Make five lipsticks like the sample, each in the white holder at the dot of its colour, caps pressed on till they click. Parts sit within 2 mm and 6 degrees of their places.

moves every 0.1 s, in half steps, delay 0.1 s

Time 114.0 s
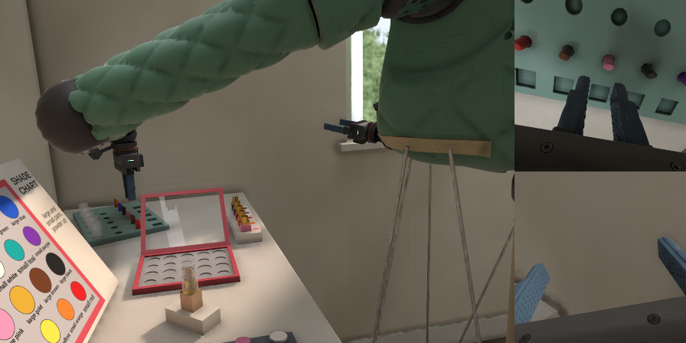C512 R560533617421483558560499580110e697467621 L401572543501600499450501586023e426504419

L498500498
hold
hold
L502520498
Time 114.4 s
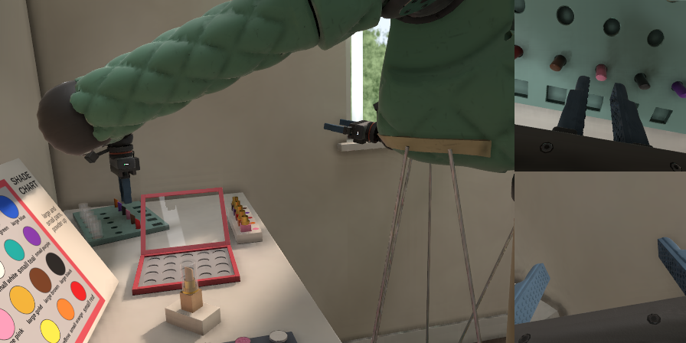C512 R560533616421483558559499580110e697466621 L399573543500600499449500586023e426504419

L500542498
L500548498
L500536498e508514517
L502518496e504506515
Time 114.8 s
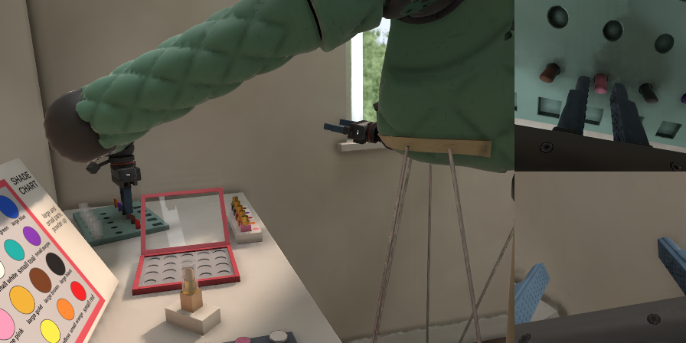C512 R560533617421483558560499580110e697467621 L399582543500600499450501586023e428508421

L500502496e503502512
hold
L500498498500500500486
hold
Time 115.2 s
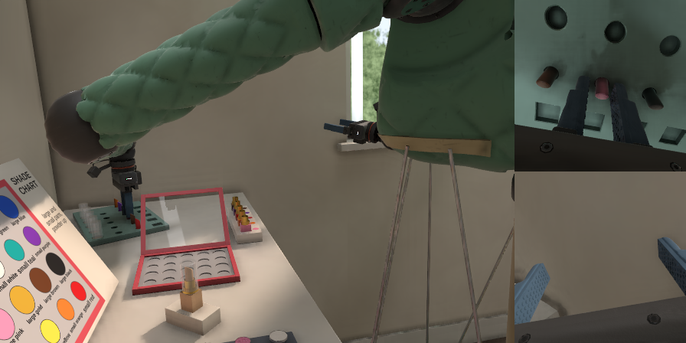C512 R560533616421483558559499580110e697467621 L399584543500600499449500586023e428508421

hold
hold
L500496496
L500496496502500500497
hold
